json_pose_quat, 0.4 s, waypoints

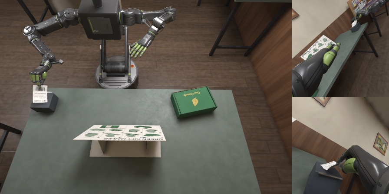R 613 -327 908, 86 -2 -52, 51 -18 84, 0, tips 13 44 123, 20 50 125, 6 44 63, -10 41 57, -22 41 51. L 357 305 938, 25 -22 -94, -72 61 -34, 29, tips 55 -104 74, 27 -143 97, 4 -153 102, -18 -145 97, -40 -123 85. Base. Camera 1130 340 1763, -46 1 -89, 0 100 1
{"right": {"position": [0.613, -0.327, 0.908], "rotation": [0.323, 0.672, 0.554, 0.370], "gripper": 0.000, "thumb": [0.013, 0.044, 0.123], "index": [0.020, 0.050, 0.125], "middle": [0.006, 0.044, 0.063], "ring": [-0.010, 0.041, 0.057], "little": [-0.022, 0.041, 0.051]}, "left": {"position": [0.357, 0.305, 0.938], "rotation": [0.069, -0.416, 0.893, -0.156], "gripper": 0.029, "thumb": [0.055, -0.104, 0.074], "index": [0.027, -0.143, 0.097], "middle": [0.004, -0.153, 0.102], "ring": [-0.018, -0.145, 0.097], "little": [-0.040, -0.123, 0.085]}, "base": [0.000, 0.000, 0.000]}

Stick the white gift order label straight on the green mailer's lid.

{"right": {"position": [0.613, -0.327, 0.941], "thumb": [0.019, 0.048, 0.122], "index": [0.018, 0.045, 0.123], "middle": [0.006, 0.045, 0.064], "ring": [-0.011, 0.043, 0.057], "little": [-0.021, 0.041, 0.051]}, "left": {"gripper": 0.030, "index": [0.027, -0.143, 0.096], "middle": [0.005, -0.153, 0.101], "little": [-0.041, -0.123, 0.085]}}
